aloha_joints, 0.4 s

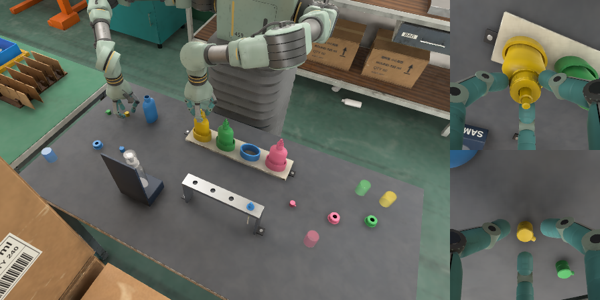R joints 95 68 -120 110 -119 77 -108, 409 -402 28, 0 0 -100, 63 -78 0, 37, tips 0 -26 147, 23 14 147, -23 14 147. L joints 107 1 -112 107 -101 77 -141, 383 -63 134, 0 0 -100, -78 63 0, 32, tips 0 24 146, 20 -17 147, -20 -9 145. Torso joints 411. Base. Camera 1011 325 861, -56 -26 -79, -43 90 1
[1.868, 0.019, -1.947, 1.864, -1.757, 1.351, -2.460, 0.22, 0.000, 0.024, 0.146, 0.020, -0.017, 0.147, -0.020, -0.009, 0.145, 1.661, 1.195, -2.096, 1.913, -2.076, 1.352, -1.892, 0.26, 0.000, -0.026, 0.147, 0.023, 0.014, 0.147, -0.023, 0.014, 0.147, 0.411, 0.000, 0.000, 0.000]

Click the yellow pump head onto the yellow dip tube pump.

[1.925, 0.042, -1.907, 1.867, -1.701, 1.395, -2.493, 0.63, 0.000, 0.053, 0.146, 0.046, -0.027, 0.147, -0.047, -0.027, 0.146, 1.629, 1.184, -2.094, 1.899, -2.081, 1.320, -1.868, 0.00, 0.000, -0.003, 0.140, -0.002, -0.001, 0.136, 0.002, -0.001, 0.136, 0.411, 0.000, 0.000, 0.000]
